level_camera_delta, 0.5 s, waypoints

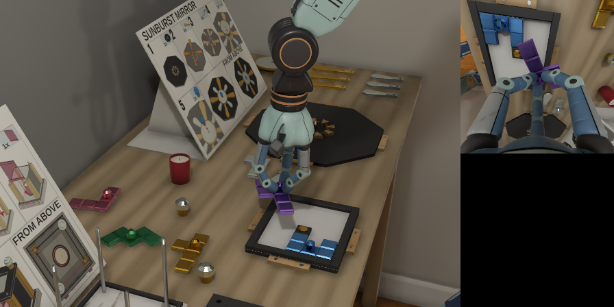R 97 585 967, -1 100 0, -71 -1 70, 10, tips 0 -9 146, 14 8 146, -12 8 146. Base. Camera 671, 0 48 88, 100 -1 0

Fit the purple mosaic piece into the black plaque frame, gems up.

R524522493499545499490t500509495i486495493m512492493
